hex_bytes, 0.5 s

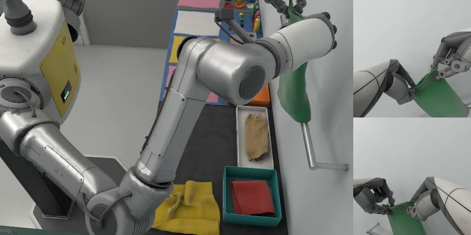R 238 362 516, 33 51 80, 88 -47 -6, 0, tips 17 41 134, 17 60 136, 7 49 68, -11 47 60. L 237 367 595, 48 87 -11, -87 49 -1, 0, tips 17 -40 133, 19 -58 135, 7 -48 67, -11 -46 60. Base. Camera 1036, 0 77 64, 100 0 0

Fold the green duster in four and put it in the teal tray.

80C58F7687F085B8F2FFF80080080080080080080080080080080080085AA4A77674579B892FFF800800800800800800800800800800800800800800800
